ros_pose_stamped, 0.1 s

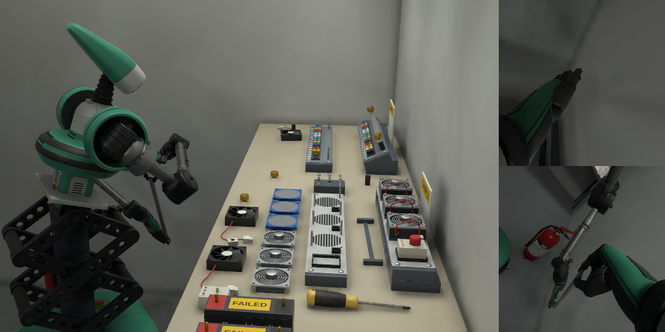R 350 243 699, 2 30 -95, -71 68 20, 4, tips 15 33 124, 16 60 125, 7 45 63, -10 43 56, -22 42 51. L 455 427 438, 88 47 -2, -1 7 100, 30, tips 55 -104 74, 27 -143 97, 4 -154 101, -17 -145 98, -40 -123 85. Base. Camera -389 -2006 1509, 44 84 -31, 88 -47 -1
right_pose: {position: {x: 0.3501, y: 0.2430, z: 0.6991}, orientation: {x: -0.378, y: 0.913, z: 0.137, w: 0.068}}
right_gripper: {position: 0.0042}
right_thumb: {thumb_x: 0.0152, thumb_y: 0.0332, thumb_z: 0.1237}
right_index: {index_x: 0.0156, index_y: 0.0598, index_z: 0.1248}
right_middle: {middle_x: 0.0069, middle_y: 0.0451, middle_z: 0.0628}
right_ring: {ring_x: -0.0103, ring_y: 0.0430, ring_z: 0.0560}
right_little: {little_x: -0.0220, little_y: 0.0415, little_z: 0.0505}
left_pose: {position: {x: 0.4548, y: 0.4268, z: 0.4377}, orientation: {x: 0.348, y: 0.624, z: 0.588, w: 0.379}}
left_gripper: {position: 0.0297}
left_thumb: {thumb_x: 0.0555, thumb_y: -0.1040, thumb_z: 0.0742}
left_index: {index_x: 0.0267, index_y: -0.1435, index_z: 0.0965}
left_middle: {middle_x: 0.0039, middle_y: -0.1538, middle_z: 0.1008}
left_ring: {ring_x: -0.0173, ring_y: -0.1447, ring_z: 0.0978}
left_little: {little_x: -0.0401, little_y: -0.1231, little_z: 0.0851}
base: {forward: 0.0000, left: 0.0000, turn_left: 0.000}

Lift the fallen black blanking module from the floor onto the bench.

right_pose: {position: {x: 0.3508, y: 0.2428, z: 0.7017}, orientation: {x: -0.378, y: 0.913, z: 0.137, w: 0.068}}
right_gripper: {position: 0.0000}
right_thumb: {thumb_x: 0.0188, thumb_y: 0.0583, thumb_z: 0.1137}
right_index: {index_x: 0.0204, index_y: 0.0342, index_z: 0.1131}
right_middle: {middle_x: 0.0068, middle_y: 0.0446, middle_z: 0.0631}
right_ring: {ring_x: -0.0106, ring_y: 0.0424, ring_z: 0.0558}
right_little: {little_x: -0.0216, little_y: 0.0415, little_z: 0.0505}
left_pose: {position: {x: 0.4549, y: 0.4268, z: 0.4399}, orientation: {x: 0.348, y: 0.623, z: 0.589, w: 0.379}}
left_thumb: {thumb_x: 0.0556, thumb_y: -0.1040, thumb_z: 0.0741}
left_index: {index_x: 0.0268, index_y: -0.1437, index_z: 0.0966}
left_middle: {middle_x: 0.0048, middle_y: -0.1529, middle_z: 0.1027}
left_ring: {ring_x: -0.0173, ring_y: -0.1446, ring_z: 0.0979}
left_little: {little_x: -0.0402, little_y: -0.1229, little_z: 0.0853}
